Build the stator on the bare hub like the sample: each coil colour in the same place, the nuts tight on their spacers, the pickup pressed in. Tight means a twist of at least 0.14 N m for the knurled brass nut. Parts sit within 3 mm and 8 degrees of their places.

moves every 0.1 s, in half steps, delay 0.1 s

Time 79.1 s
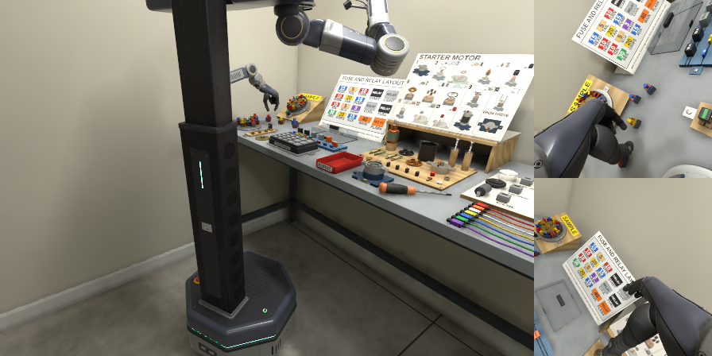C524 R601511576500600500549500587096t515488623i521606624m504606625r487607622l472604602e589510494 L505581666500598520403504478012t515472625i516434626m507457573r490460566l479461559e421551607

L600512495509460500500m500500501
L591520495507472501500
L569520495504482500500
L546516497504490498500
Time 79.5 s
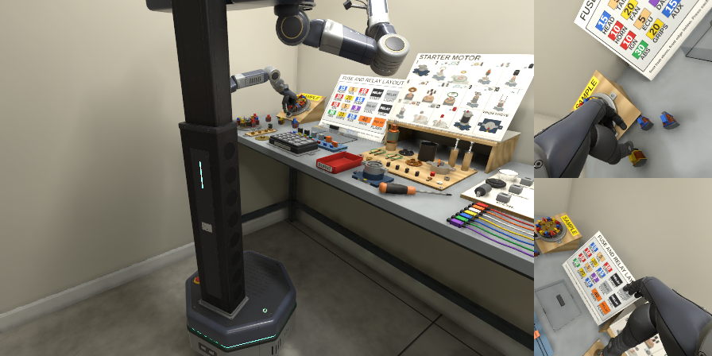C524 R601511576500600500549500587096t515488623i521606624m504606625r487607622l472604602e589510494 L528584665492597524414505450012t515472625i516434626m506457574r490460566l479461559e438548610

L521510498
L504502498502498499500
hold
hold
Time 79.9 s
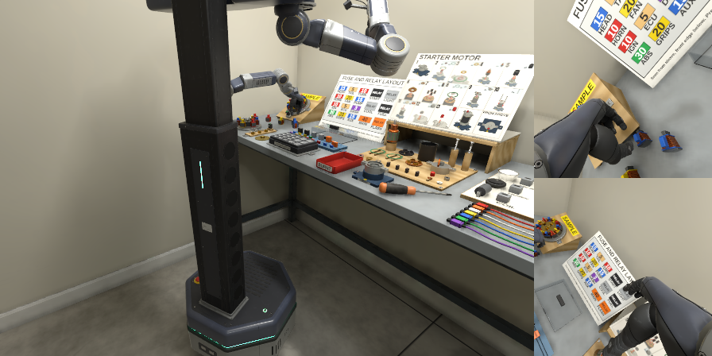C524 R601511576500600500549500587096t515488623i521606624m504606625r487607622l472604602e589510494 L535586665492597525416507446012t515472625i516434626m507457574r490460566l479461559e443547610

L497500499
hold
hold
L496500500
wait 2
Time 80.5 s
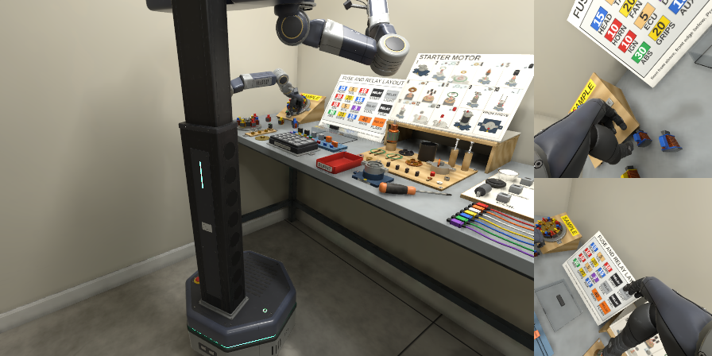C524 R601511576500600500549500587096t515488623i521606624m504606625r487607622l472604602e589510494 L534587665492597525416507446012t515472625i516434626m507457574r490460566l479461559e443547610

hold
L497514499501500502500
L498530501
L497534499
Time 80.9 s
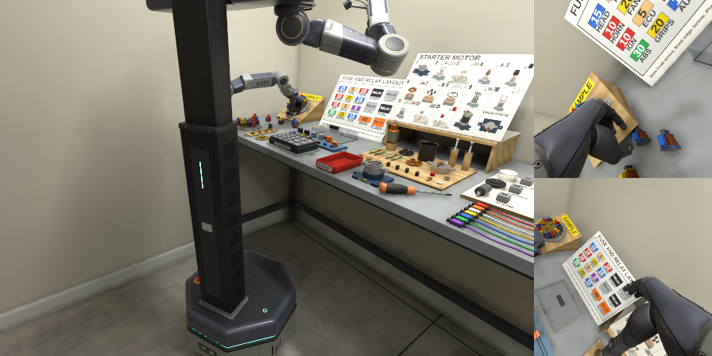C524 R601511576500600500549500587096t515488623i521606624m504606625r487607622l472604602e589510494 L534588665491596525416507446012t515472625i516434626m507457574r490460566l479461559e443547610

L497530499t500495500i500506500e501500502
L497518499t500494500i500507500
Lt500494500i500507500
Lt500495500i500507500
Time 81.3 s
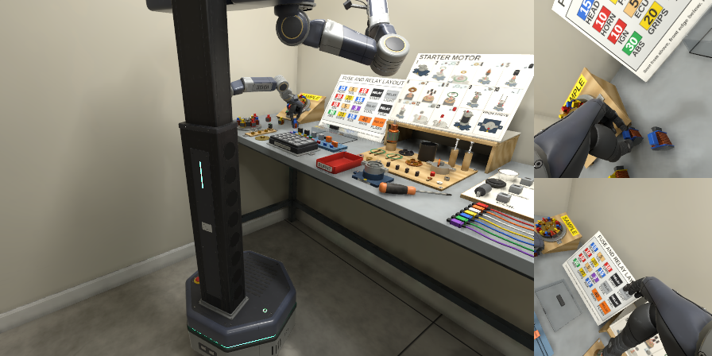C524 R601511576500600500549500587096t515488623i521606624m504606625r487607622l472604602e589510494 L534595665491596525416506446005t515468625i516440626m507457574r490460566l479461559e443547610

Lt500498499i500504499
Lt501494498i501507497m500500498r500500499l500500499
L497496499t501490497i502509496m500500497r500500497l500500497
L497480499t501490497m500500497
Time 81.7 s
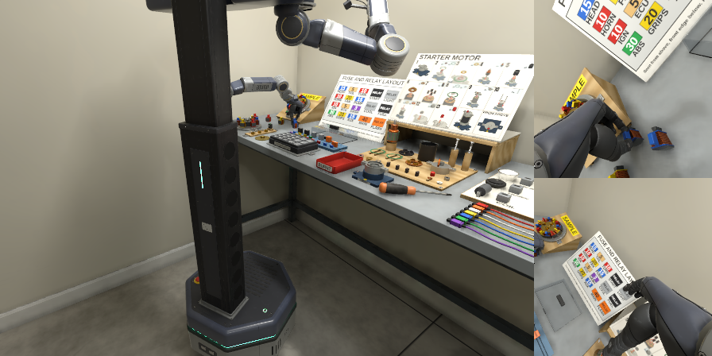C524 R601511576500600500549500587096t515488623i521606624m504606625r487607622l472604602e589510494 L534594665491596525416506446003t515467625i516442626m507457573r490460565l479461559e443547610

L497460499t501489497i501509497m500500497r500500497
L495432498500498500500m500500497r500500497l501499498
L487412496500494500500t501491497m500500497l501499498
L454428485499478498500m500500497r500500497l501499498
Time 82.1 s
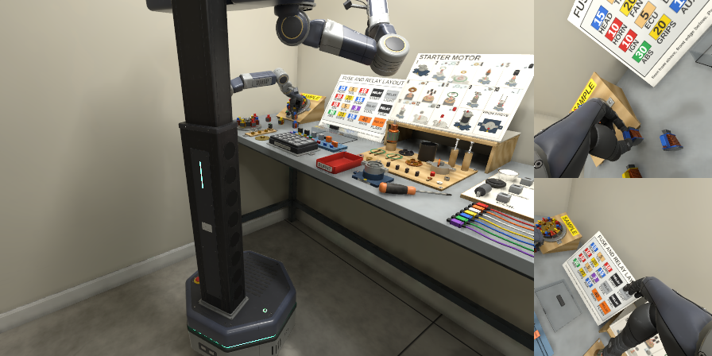C524 R601511576500600500549500587096t515488623i521606624m504606625r487607622l472604602e589510494 L534586665491596525417507445002t515467624i516442625m507456570r490460562l479460556e443546611

L420458475498460496500m500500497l500500498
L401482467496450497500m500500497r500499497l500500498
L394494466496448497500
L394500466497446499500m500500497r500499498l500499498e465532453
